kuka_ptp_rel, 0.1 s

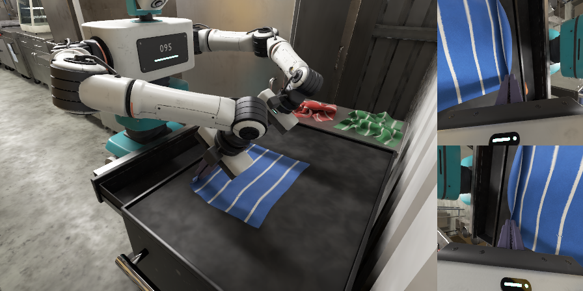R joints 95 26 -106 65 -54 104 -50, 438 -169 987, -57 11 -82, 82 0 -57, 3. L joints 94 9 -106 55 -49 101 -43, 437 49 986, -57 -10 -82, -82 0 57, 3. Torso joints 402. Base. Camera 780 -538 1382, -52 67 -53, 79 61 0

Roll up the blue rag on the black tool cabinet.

R: PTP_REL {A1 -1.47, A2 -3.15, A3 -0.37, A4 -6.31, A5 0.41, A6 3.25, A7 -2.11}
R: GRIP(5.3)
L: PTP_REL {A1 -1.66, A2 -3.32, A3 -0.32, A4 -7.82, A5 0.08, A6 3.65, A7 -3.21}
L: GRIP(5.1)
